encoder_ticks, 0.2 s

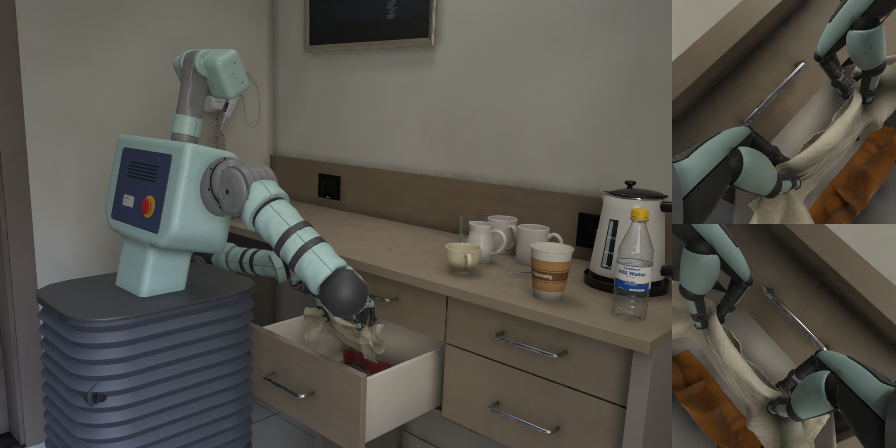R joints 12 60 -36 123 20 -54 77, 435 -245 678, 17 11 -98, 98 13 18, 0, tips 12 31 105, 18 42 106, 3 42 106. L joints 50 6 -70 93 20 -98 110, 435 -118 678, 17 -10 -98, -97 13 -18, 0, tips 13 -32 105, 18 -43 106, 4 -42 106. Torso joints 162. Base. Camera -674 -1307 1259, 67 71 -20, 73 -69 2
2189,2735,1641,3452,2272,1428,2929,0,12,31,105,18,42,106,3,42,106,2616,2120,1253,3104,2272,934,3297,0,13,-32,105,18,-43,106,4,-42,106,162,0,0,2048

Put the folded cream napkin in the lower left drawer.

2196,2713,1619,3400,2256,1460,2912,0,14,48,99,17,31,101,4,36,103,2620,2113,1230,3047,2255,991,3306,0,14,-47,100,17,-32,101,4,-36,103,163,0,0,2048
